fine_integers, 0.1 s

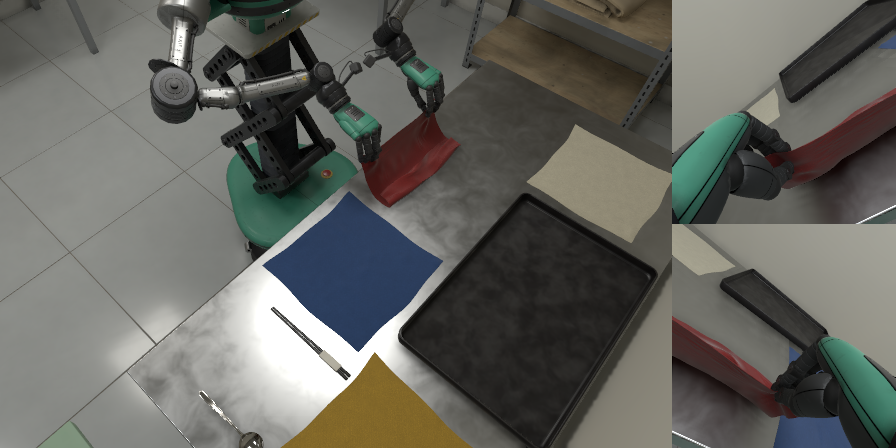R 499 -128 104, 32 0 -95, 95 0 32, 0, tips 12 45 124, 21 50 125, 4 52 126, -13 47 122, -28 49 110. L 500 89 95, 32 -1 -95, -95 0 -32, 0, tips 16 -47 121, 22 -57 126, 4 -54 124, -13 -51 121, -28 -52 109. Base. Camera 1022 -824 1042, -39 42 -82, 73 68 0
49924,-12832,10379,20479,20462,3333,0,1235,4503,12403,2067,4968,12538,354,5218,12639,-1280,4691,12168,-2772,4879,10951,50028,8950,9530,-20454,20541,-3528,0,1614,-4688,12098,2197,-5724,12573,422,-5358,12383,-1261,-5052,12112,-2803,-5248,10926,0,0,0

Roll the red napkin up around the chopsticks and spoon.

51449,-12893,11187,20855,20841,2638,0,1825,7258,11020,1913,3401,11828,462,4192,12118,-1279,4755,12168,-2759,4923,10952,51530,8961,10227,-20863,20956,-2781,0,1859,-6430,11209,1999,-4027,11864,483,-4999,12219,-1262,-5051,12109,-2795,-5245,10927,-2,7,4
